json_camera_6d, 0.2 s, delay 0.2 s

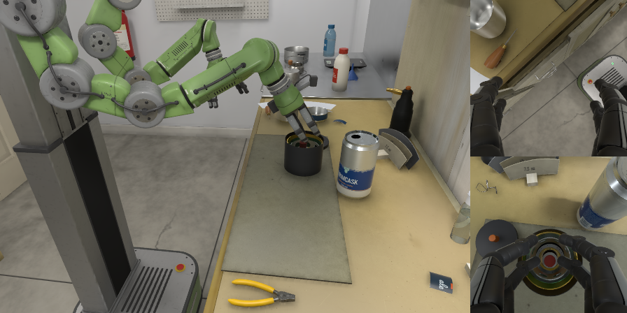R 205 -70 920, 57 71 41, -2 51 -86, 28, tips 18 -22 147, 18 22 147, -18 21 146, -18 -21 146. L -25 -226 1269, 33 89 32, -77 45 -45, 126, tips 18 74 147, 18 -74 147, -18 -74 147, -18 74 147. Base. Camera 531, -4 -86 -50
{"right": {"position": [0.205, -0.070, 0.920], "rotation": [0.822, -0.484, -0.300, -0.016, 0.507, -0.862], "gripper": 0.028, "thumb": [0.018, -0.022, 0.147], "index": [0.018, 0.022, 0.147], "middle": [-0.018, 0.021, 0.146], "ring": [-0.018, -0.021, 0.146]}, "left": {"position": [-0.025, -0.226, 1.269], "rotation": [0.547, 0.102, -0.831, -0.771, 0.448, -0.453], "gripper": 0.126, "thumb": [0.018, 0.074, 0.147], "index": [0.018, -0.074, 0.147], "middle": [-0.018, -0.074, 0.147], "ring": [-0.018, 0.074, 0.147]}, "base": [0.000, 0.000, 0.000]}

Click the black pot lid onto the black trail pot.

{"right": {"position": [0.223, -0.115, 0.955], "rotation": [0.796, -0.522, -0.307, 0.000, 0.506, -0.862], "gripper": 0.029, "thumb": [0.018, -0.022, 0.147], "index": [0.018, 0.022, 0.146], "middle": [-0.018, 0.022, 0.146], "ring": [-0.018, -0.022, 0.146]}, "left": {"position": [-0.024, -0.226, 1.269], "rotation": [0.547, 0.101, -0.831, -0.771, 0.448, -0.453], "gripper": 0.126, "thumb": [0.018, 0.074, 0.147], "index": [0.018, -0.074, 0.147], "middle": [-0.018, -0.074, 0.147], "ring": [-0.018, 0.074, 0.147]}, "base": [0.000, 0.000, 0.000]}
